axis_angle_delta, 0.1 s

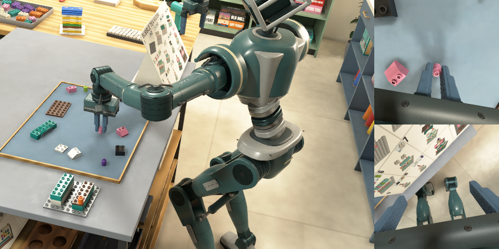R 411 -67 248, 0 0 -100, 0 -100 0, 110. L 311 490 36, -1 1 -100, 85 52 0, 14. Base. Camera -687 1328 979, 49 -66 -57, -74 -66 13

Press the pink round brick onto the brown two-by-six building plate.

right position: 0.0 0.0 0.0
left position: -1.4 1.4 2.4; gripper: 0.6
